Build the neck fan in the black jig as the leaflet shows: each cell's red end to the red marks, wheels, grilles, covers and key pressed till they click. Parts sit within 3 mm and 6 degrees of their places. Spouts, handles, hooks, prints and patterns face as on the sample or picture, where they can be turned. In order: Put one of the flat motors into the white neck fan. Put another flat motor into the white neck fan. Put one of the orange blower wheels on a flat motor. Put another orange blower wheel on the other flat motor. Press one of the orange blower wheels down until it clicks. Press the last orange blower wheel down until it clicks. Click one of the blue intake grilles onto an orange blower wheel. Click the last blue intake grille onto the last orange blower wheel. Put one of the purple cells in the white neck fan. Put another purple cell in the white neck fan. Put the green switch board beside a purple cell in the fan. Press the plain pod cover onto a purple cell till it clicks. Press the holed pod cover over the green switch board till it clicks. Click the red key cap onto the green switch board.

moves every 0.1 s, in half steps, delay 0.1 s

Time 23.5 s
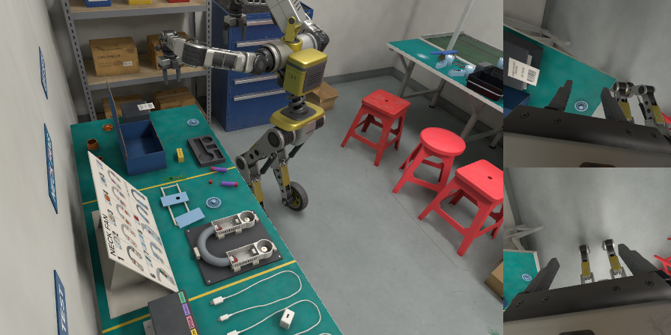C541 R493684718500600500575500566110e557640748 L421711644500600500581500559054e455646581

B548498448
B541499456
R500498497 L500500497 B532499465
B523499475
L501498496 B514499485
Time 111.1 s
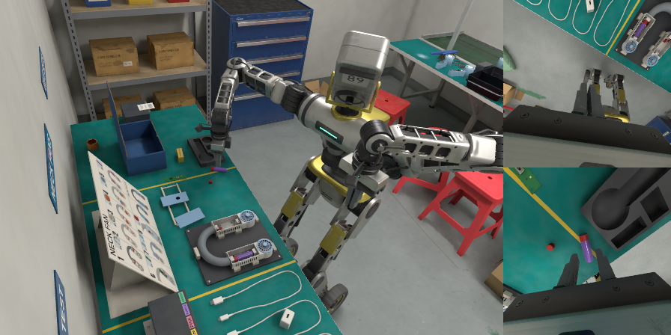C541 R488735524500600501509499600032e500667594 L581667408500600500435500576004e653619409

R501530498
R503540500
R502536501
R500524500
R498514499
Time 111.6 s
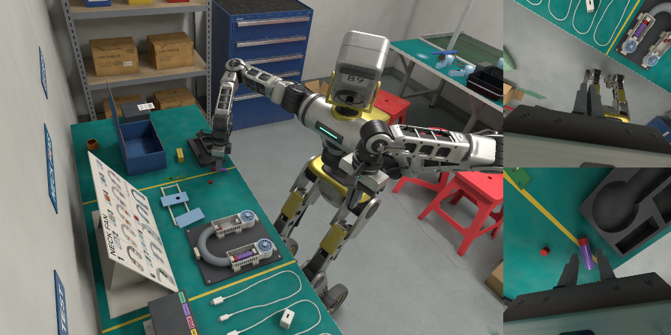C541 R488743524500600500509500600032e499668592 L581667408500600500435500576004e653619409

R500510500
R500506500
R500504500
hold
hold
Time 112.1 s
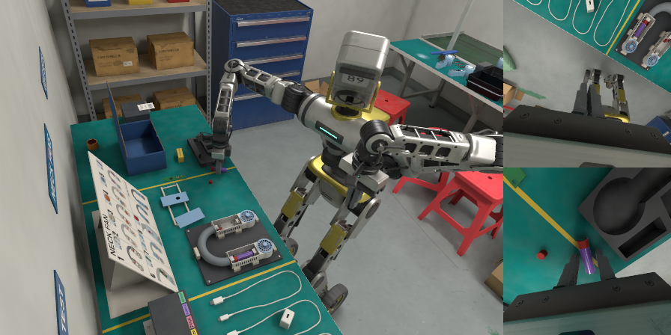C541 R488745524500600500509500600032e499668592 L581667408500600500435500576004e653619409

R500500500500500500478
hold
hold
R500500500
hold
R500500500500500500492
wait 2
R500484500
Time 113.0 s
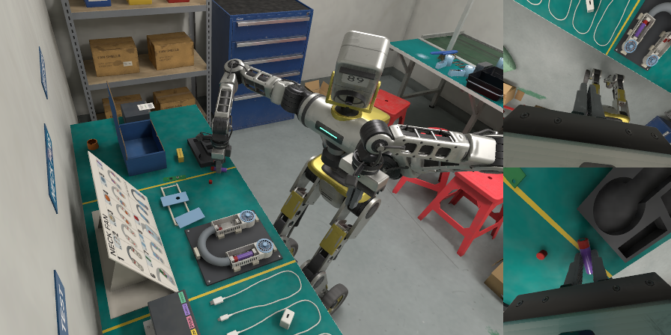C541 R488746524500600500509500600017e499668592 L581667408500600500435500576004e653619409

R500466497500498500500
R503444484500494500500
R508434464500488500500
R511442435500484500500
R513462413501480498500e446464416
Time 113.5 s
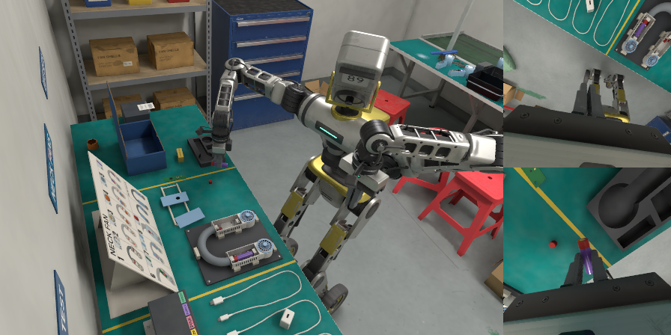C541 R489735520499600500505500600017e498667591 L581667408500600500435500576004e653619409

R515482401501478498500e445460396
R516494397500478500500
R516500397499476502500
R517500395497476500500
R517500395498476499500
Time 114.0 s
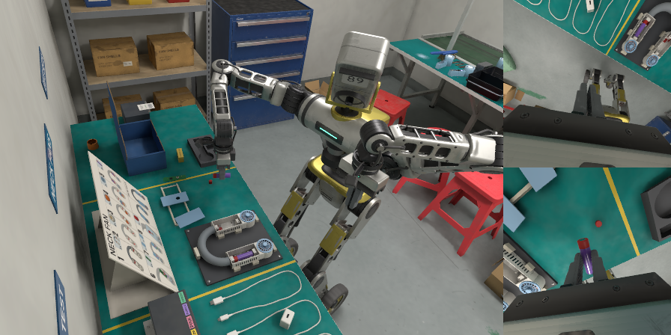C541 R493730495499600501485499599017e485659564 L581667408500600500435500576004e653619409

R516500397500476500500
R516500397500476500500
R516500397497478500500e506496399
R516502400497482500500
R515502404499484502500
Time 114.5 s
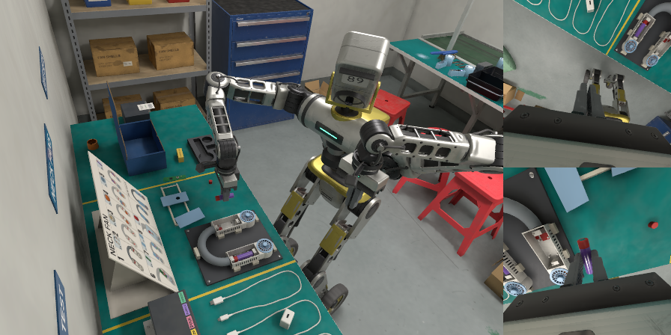C541 R497730467500600501464500593017e483658535 L581666408500600500435500576004e653619409

R513510418
R509516436
R506520463
R502520486
R500514497
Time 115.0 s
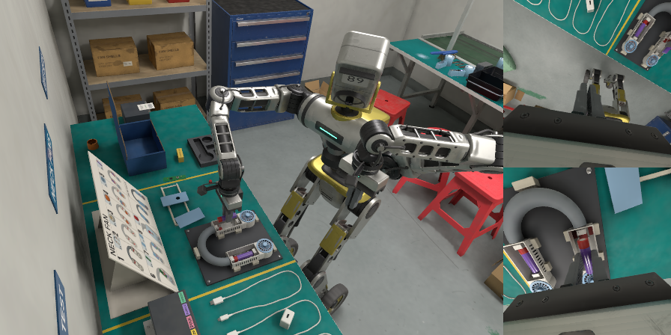C541 R501733448500600500457500590017e488661517 L581667408500600500435500576004e653619409

R500508500
hold
hold
hold
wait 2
R499500502501498498500
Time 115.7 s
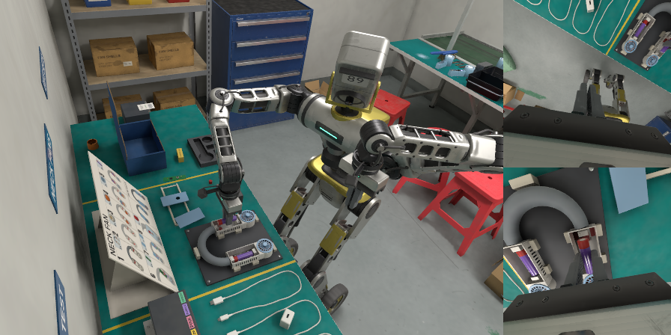C541 R501735448499600500457500590017e488662516 L581667408500600500435500576004e653619409

R500504503500496497500
R500512503
R502518501500498500500
R502522501
R500522500
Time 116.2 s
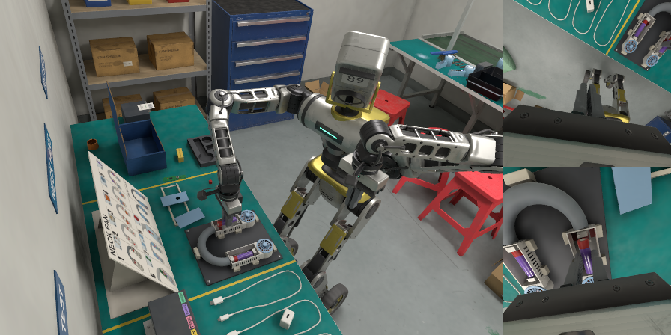C541 R501738448500600500455500589017e488663516 L581667408500600500435500576004e653619409

R500516500
R500514500
R500518500
R500520500
R502522501
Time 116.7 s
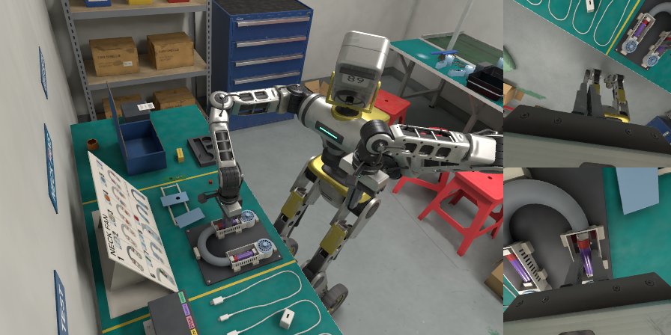C541 R501741448500600500455500589017e488665516 L581667408500600500435500576004e653619409

R500526503
R500526503
R500526503
hold
R500522503
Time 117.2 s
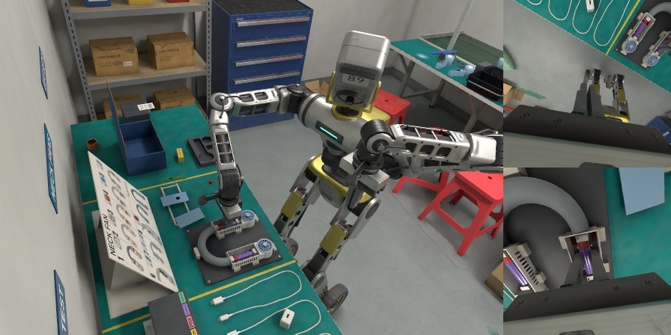C541 R501743448500600500455500589017e488666515 L582666408500600500435500576004e653619409

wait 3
R500510503
R500502503501500498510
R502500501501500498504
R502498501500500500500
hold
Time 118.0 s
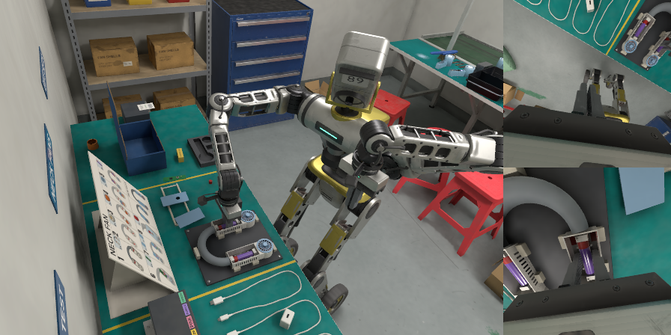C541 R501743448500600500455500589021e488666515 L581667408500600500435500576004e653619409

R498494499
R498486499
R500474500
R500460500
R496450505
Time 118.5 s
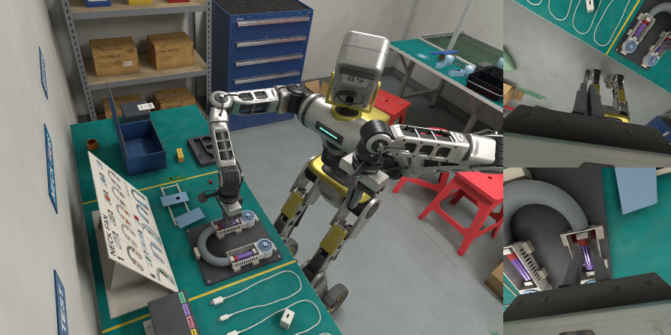C541 R501739448500600500455500589021e488665516 L581666408500600500435500576004e653619409

R472454532500502500500e488472538
R447466563500504500500e480474568
R431484581500508500500
R428496585501508498500
R425502588501508498500
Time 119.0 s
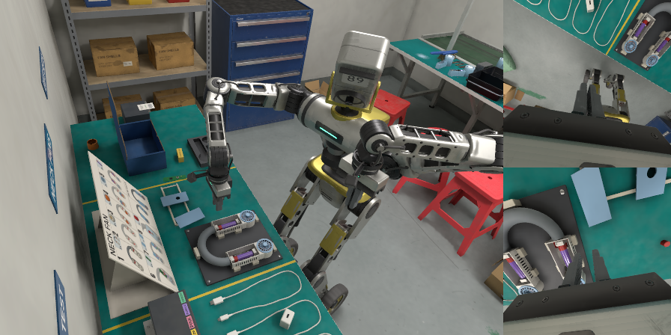C541 R489730461500600500459500591021e484659529 L581667408500600500435500576004e653619409

R423502587500508500500
R425502586502510501500
R426502587502510501500e503502575
R426502587500508500500e507498570
R426502587500508500500e510504567
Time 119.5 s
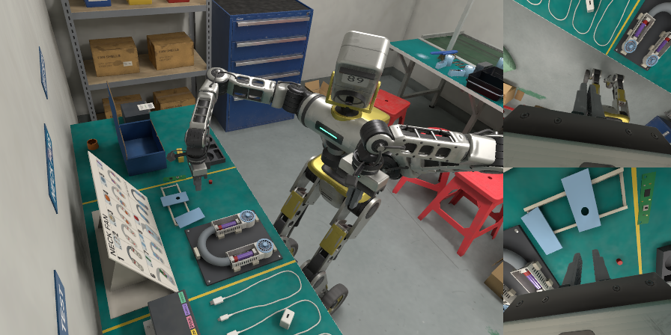C541 R469731485500600500466500594021e483660552 L581667408500600500435500576004e653619409

R425502586500508500500e511512560
R426504584502506501500e512510550
R437510575502504501500e509510538
R450516560e506510524
R470520535e502508510
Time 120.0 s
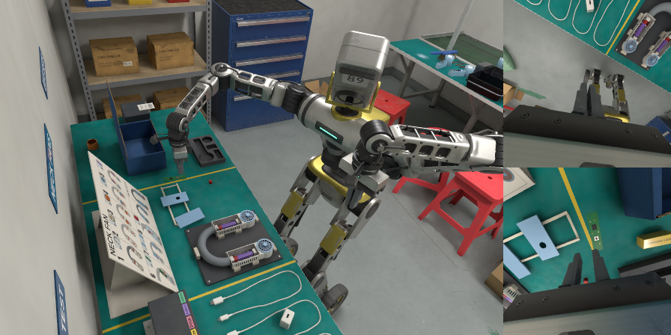C541 R451732506500600500472500596021e486662567 L581667408500600500435500576004e653619409

R487522515
R496516505
R499508502
hold
R500502500
